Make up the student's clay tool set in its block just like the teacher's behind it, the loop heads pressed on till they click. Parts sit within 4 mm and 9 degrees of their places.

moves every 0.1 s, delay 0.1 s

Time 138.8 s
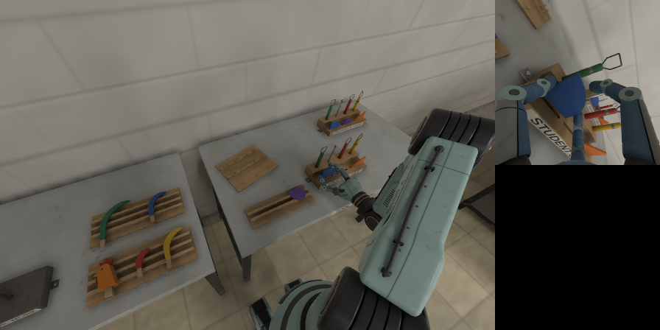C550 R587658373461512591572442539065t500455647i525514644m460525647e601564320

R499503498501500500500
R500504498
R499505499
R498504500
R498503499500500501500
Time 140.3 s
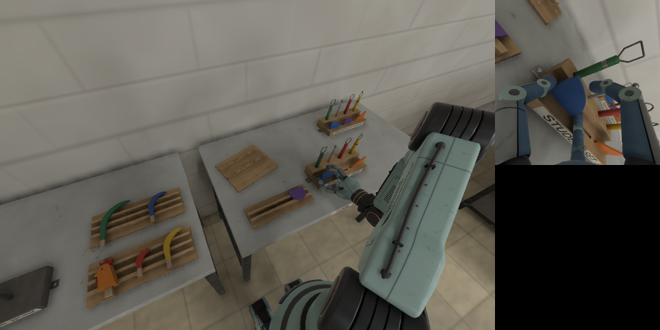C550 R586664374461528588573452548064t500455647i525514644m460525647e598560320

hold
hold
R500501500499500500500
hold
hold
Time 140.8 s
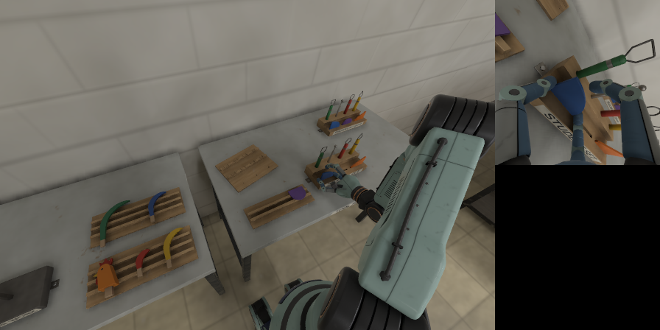C550 R586664374462535586572453551064t500455647i525514644m460525647e596556319

R500499500t500507499m509491498
Rt500502500m502497500
R500499500t500499500i501501500m499501500
R500499500t500497500i503502500m497501500
R500499500t500495500i506504501m495502500
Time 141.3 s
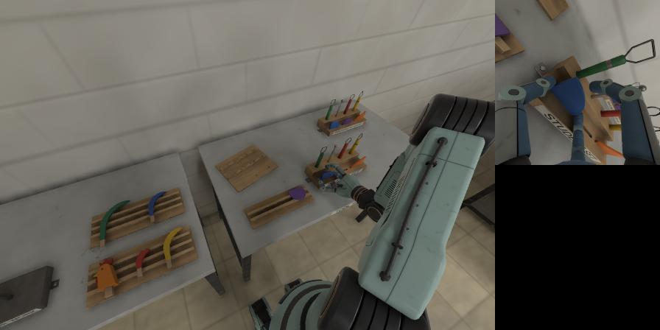C550 R586664374462535585572453552067t500454647i526515644m459526647e595556319

R500498498t500495500i514508502m495501500
R502493491t500497500i513507502m498499500
R503487483501497498500t500499500i510505501m503497500
R501486481504488492500t500502500i505503500
R498490483507479485500t500500499i504503500m501499500
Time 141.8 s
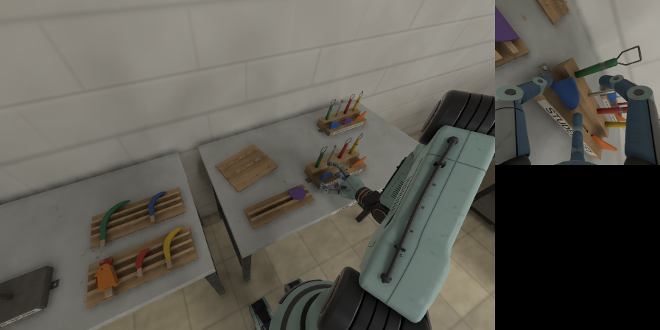C550 R587660369459535584568450554083t500449647i540523647m456525647e596553316

R496493486508473481500t500499500i503502500
R494494488508471479500t500499500
R492495489509470479500
R491496490509470479500
R490498492509470479500
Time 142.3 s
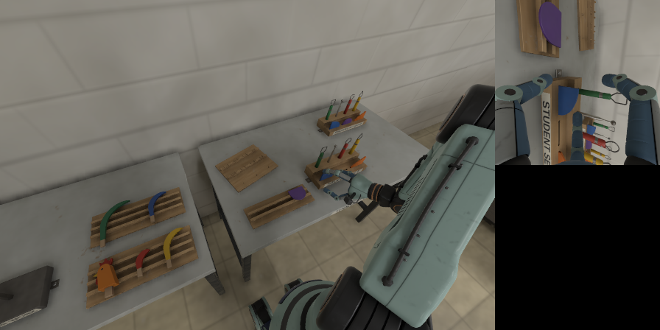C550 R583656361435543563513425565085t500449647i543525646m457525647e598548311

R489498493509470479500
R489498493508471480500
R489498493508471480500
R488499494509470479500
R488499495509471479500
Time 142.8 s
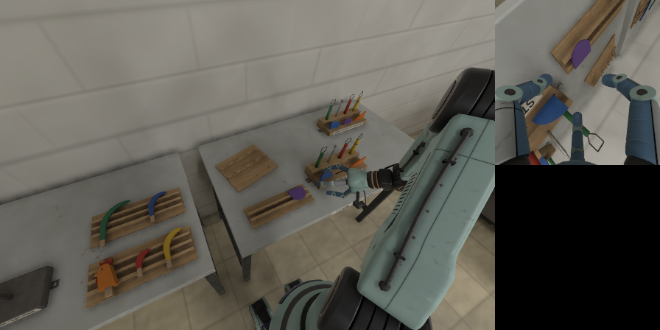C550 R577656356429562532451423540085t500449647i543525646m457525647e590541311

R487499495509471479500
R486499494509471479500
R486500494509471479500
R487500494509471479500
R486500494508471479500
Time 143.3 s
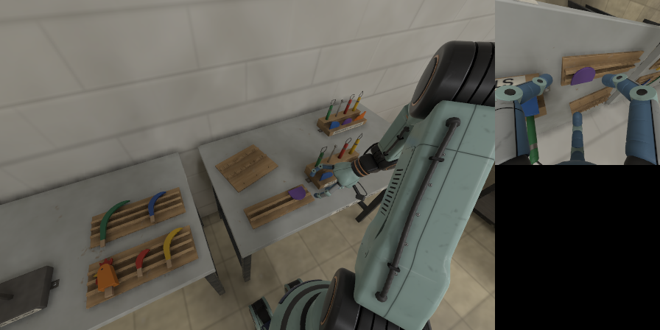C550 R571657352447584510415448489085t500449647i543525646m457525647e575532310

R485501493509471479500
R484503492509471479500
R484503492509471479500
R484505493508472480500
R485507493507476483500
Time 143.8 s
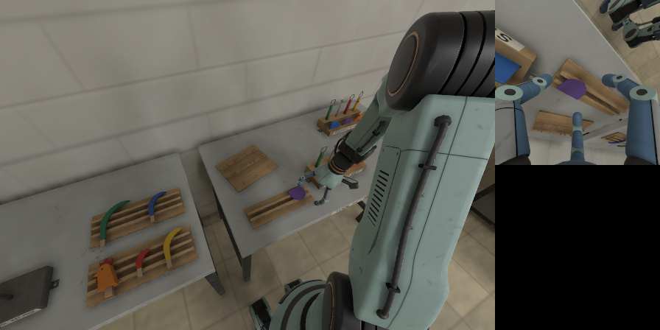C550 R564658348480598505424488436085t500449647i543525646m456525647e558523304

R486509493506482487500
R489511494504489492500
R493511497502495496500
R497509499500499499500
R499505499
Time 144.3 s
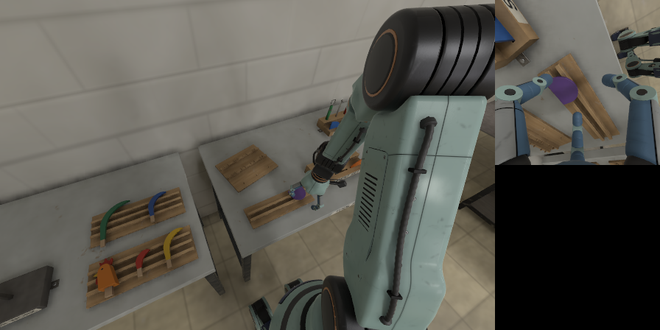C550 R558664346496599510441506419085t500449647i543525646m456525647e550522303

R500502500
R500501500
hold
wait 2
R493501503500499500500
R485503507
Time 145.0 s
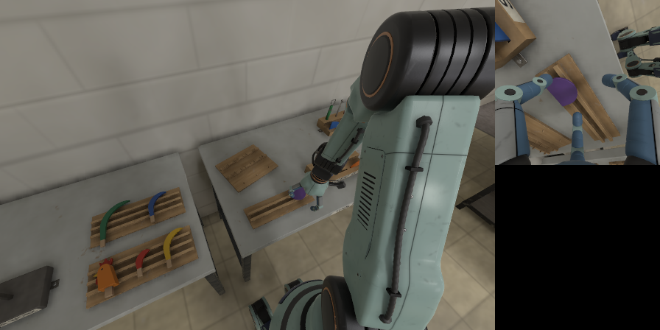C550 R558665346496599509441505420085t500449647i543525646m456525647e550523305

R478506510499499500500
R475508512499499500500
R476510511500498500500
R480511510
R486512506
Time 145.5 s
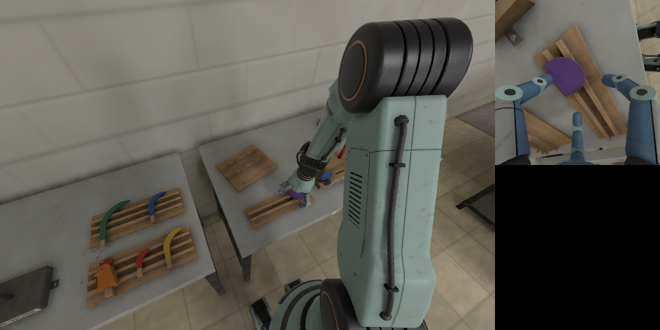C550 R547668351496600508443504418085t500449647i543525646m456525647e545527309

R492511503500500500500
R498507500
R501502497
R502500496
R502499496
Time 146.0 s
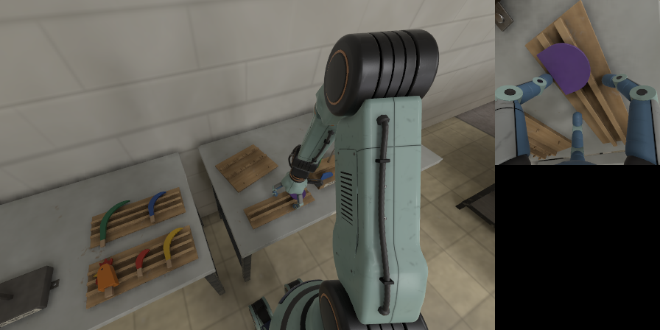C550 R544673352496600508443504418085t500449647i543525646m456525647e543530313

R502499496
R502500496
hold
R501499499
R502492499
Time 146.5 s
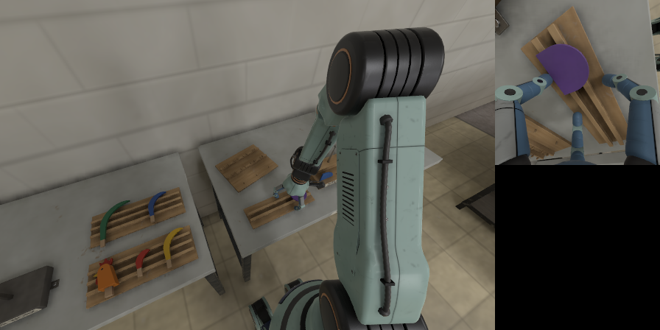C550 R544673350496600508443505418085t500449647i543525646m456525647e543529312

R506485499
R515483497
R523485495
R525491494
R522496494501500500500
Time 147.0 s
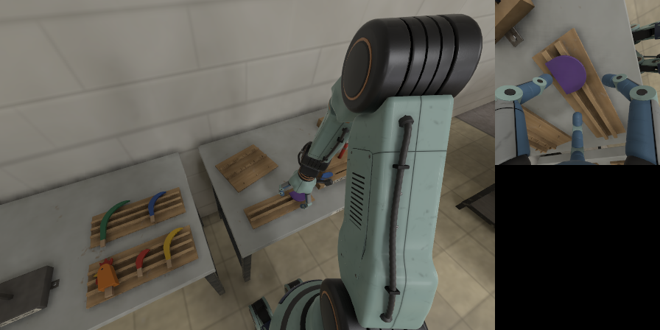C550 R550666349496600509443505418085t500449647i543525646m456525647e546525307

R515499496
R510499498500500500500
R505500499
hold
hold
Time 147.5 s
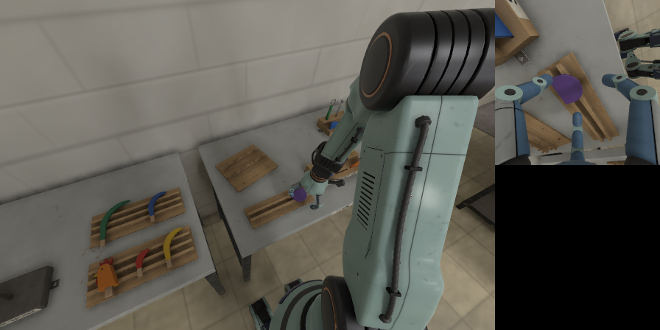C550 R558664347495599509443505418085t500449647i543525646m456525647e550523305

R500500500
hold
hold
R500506500t500498500i502501500m498501499
R500512500
R500515501
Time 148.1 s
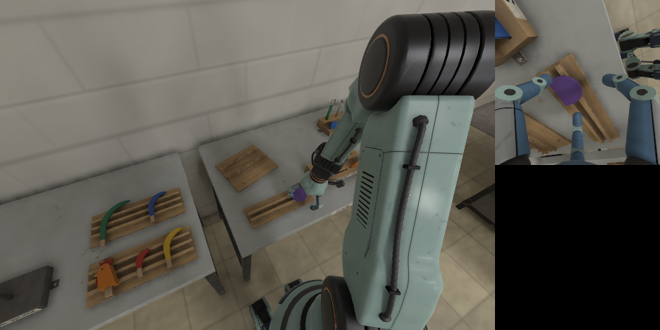C550 R558666347495599509443505418087t500448647i544526646m456525647e550524306

R499515501m499501500
R499514501
R500510501
R500505500
hold
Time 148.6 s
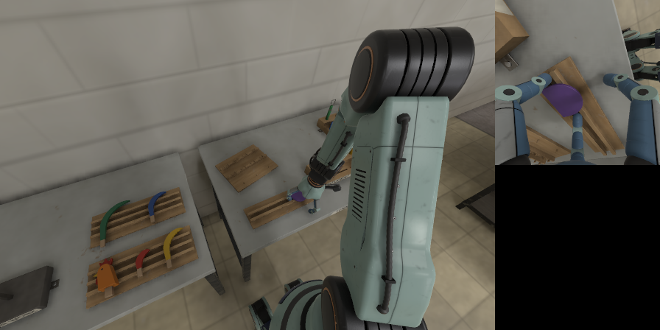C550 R558673347495599509443505418089t500447647i545526646m454526646e551529312

hold
R499500501t500506500i495497500m505497500
Rt500512500i489494500m511494500
R499500501t500512500
Rt500501500i498499500m502498500
R500500501t500503499i497498499m506494499
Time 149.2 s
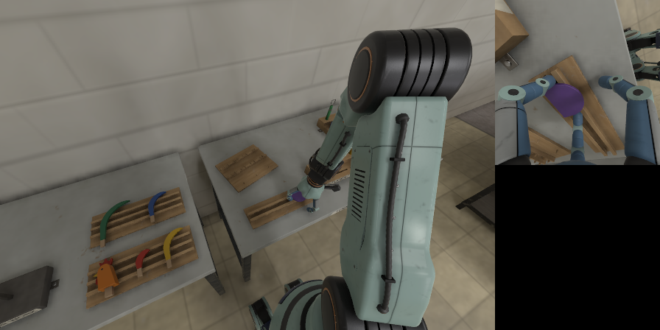C550 R557673347495599509443505418074t500454647i537521647m460525647e551529312

R500500502t500507498i493496498m511491498
hold
Rt500512498i491495498m513489497
hold
Rm512487498
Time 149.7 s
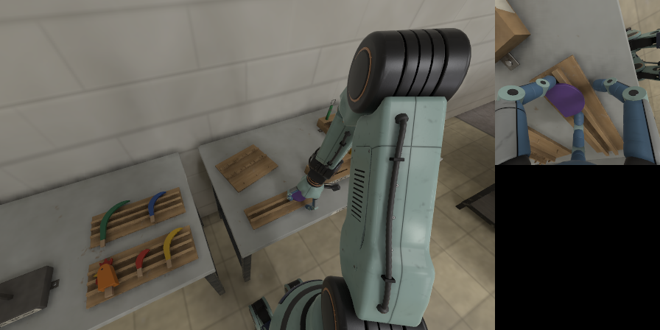C550 R557673348495599509443505418067t500455646i529517645m462525646e551529312

Ri499499500
hold
R500499500
R500496500m510486497
R500493500
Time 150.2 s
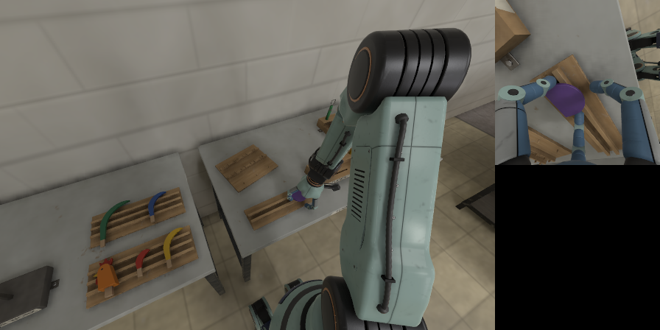C550 R557673348495599509443505418064t500455646i526515644m462525647e551529312

R501488500499502501500
R504483501498506505500
R510475504495513513500m510485497
R516471507492520520500
R520472508491525523500
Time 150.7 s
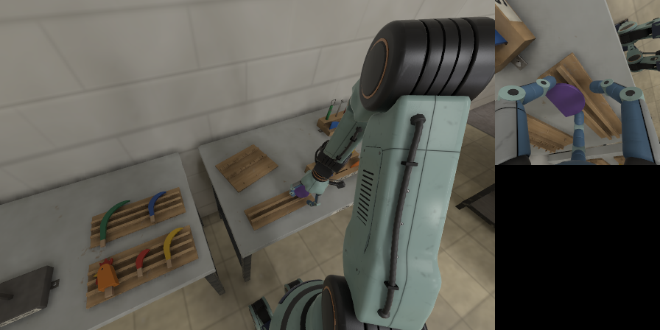C550 R559665349487599506435496424064t500455646i526515644m462525647e554525307

R522476508490526524500
R522479508490526525500
R522482509490526525500m509484497
R522485510491526525500
R522487510491526525500
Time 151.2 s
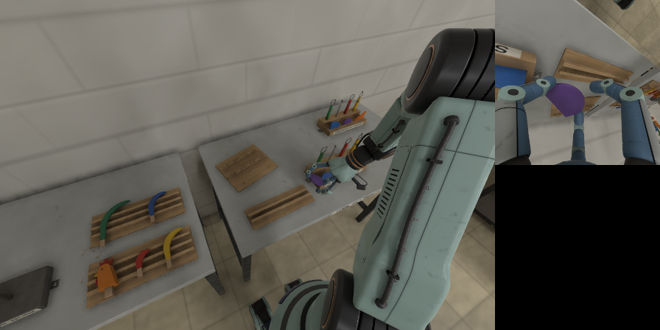C550 R569652353448585506419452466064t500455646i526515644m462525647e571529308

R522489511490526524500
R522492512490526524500
R521494513491526525500
R520496513491526525500
R520499514491526524500
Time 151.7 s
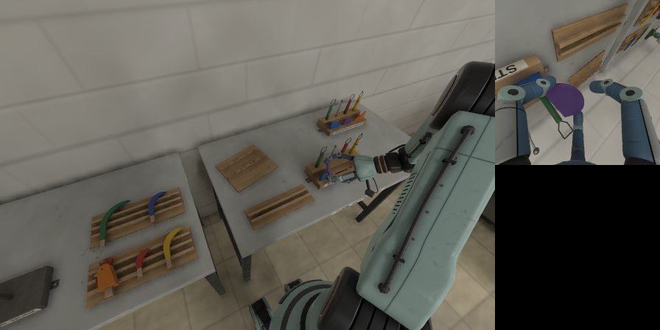C550 R580645360422557526445418514065t500455646i526515644m461524647e589540310

R520500515491526524500
R520501516491526524500
R520502516490526524500
R520502516490527524500
R521503517491527524500
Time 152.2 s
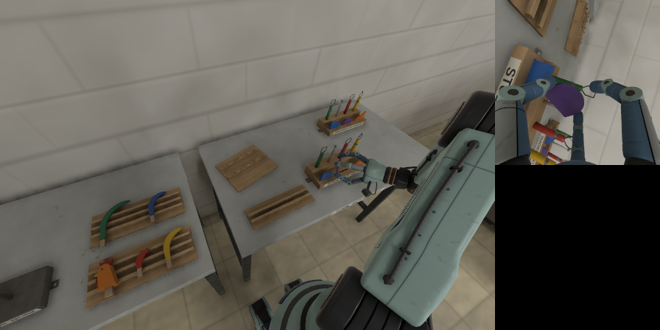C550 R591644370423528558501410544065t500455646i526515644m461524647e602551311

R522504518491527525500
R522507518491526524500
R519514515491524522500
R514521511493521519500
R508525506495514512500
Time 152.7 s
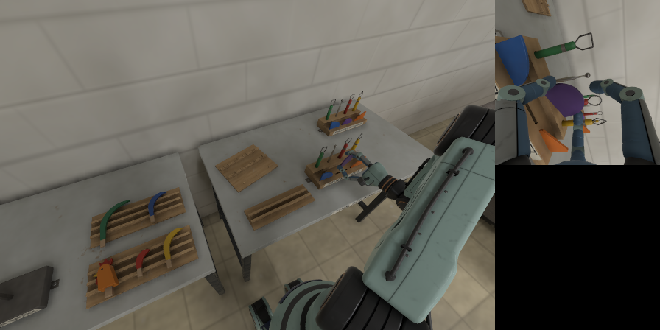C550 R604647380450512586560433544065t500455646i526515644m461524647e606559313

R504524503497507505500
R501517501
R500510500
R500505500
hold
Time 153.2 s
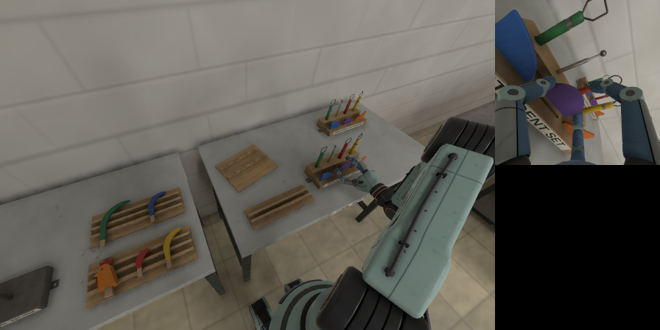C550 R607657382461511591572442538065t500455646i526515644m461524647e607567316

hold
R499500500
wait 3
R500501500501500499500
R499502500501500498500
R499504500
